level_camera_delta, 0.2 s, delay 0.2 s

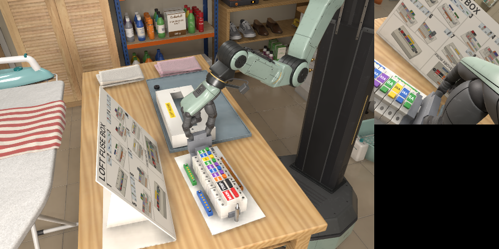R 6 616 803, 2 100 1, -94 2 -34, 22, tips 19 28 148, 20 85 150, 8 54 75, -13 52 67. Base. Camera 735, -3 59 81, 100 5 0

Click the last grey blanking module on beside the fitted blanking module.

R500523501499500501485t503535489i505466489m500500500r500499501 B500500500
